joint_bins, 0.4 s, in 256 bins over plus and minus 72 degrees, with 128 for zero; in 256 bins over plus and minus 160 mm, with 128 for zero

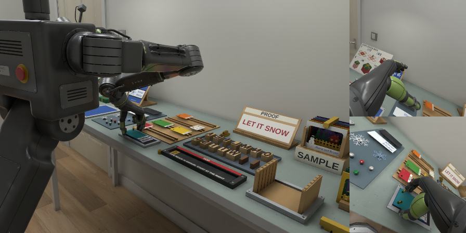R joints 86 17 -116 129 -138 98 -45, 352 -51 847, 2 0 -100, 96 -27 2, 61, tips 15 8 125, 24 84 125, 7 84 125, -10 41 59, -22 41 53. L joints 42 29 -8 135 34 -88 79, 495 152 1175, 51 -69 -51, -86 -43 -26, 96, tips 15 12 123, 21 -106 124, 4 -106 125, -13 -107 122, -28 -104 102. Torso joints 412. Base. Camera -461 -714 1229, 83 48 -30, 51 -86 4

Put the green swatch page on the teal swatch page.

132 130 132 130 133 129 126 163 128 128 128 128 128 128 128 128 128 128 128 129 128 127 130 128 128 128 128 128 128 128 255 128 128 128 128 128 128 128 128 128 128 128 128 128 128 128 128 128 128 128
